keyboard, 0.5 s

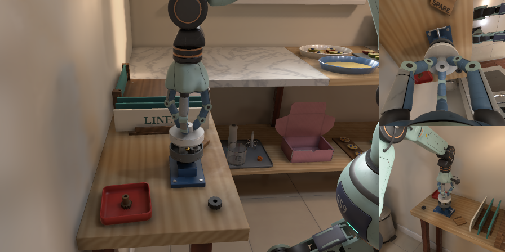R -1 325 618, 0 100 0, 79 0 -61, 21, tips 0 -19 146, 16 9 147, -16 9 146. Base. Camera 456, 1 47 88, 100 -1 0

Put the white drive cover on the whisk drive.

> f12 x15
